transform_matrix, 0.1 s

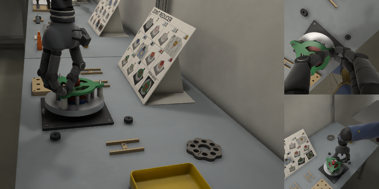R 433 -532 118, 0 1 -100, -94 -35 0, 16, tips 0 -19 176, 15 19 177, -15 18 177. Base. Camera 140 -1259 450, 56 72 -41, 81 -58 8
matrix: 0.346 -0.938 0.001 0.433 -0.938 -0.346 0.007 -0.532 -0.006 -0.003 -1.000 0.118; gripper: 0.016; thumb: 0.000 -0.019 0.176; index: 0.015 0.019 0.177; middle: -0.015 0.018 0.177
base: 0.000 0.000 0.000

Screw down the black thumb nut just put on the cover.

matrix: -0.054 -0.999 0.003 0.433 -0.999 0.054 0.003 -0.534 -0.003 -0.003 -1.000 0.118; gripper: 0.001; thumb: 0.000 -0.010 0.173; index: 0.015 0.014 0.176; middle: -0.015 0.013 0.175
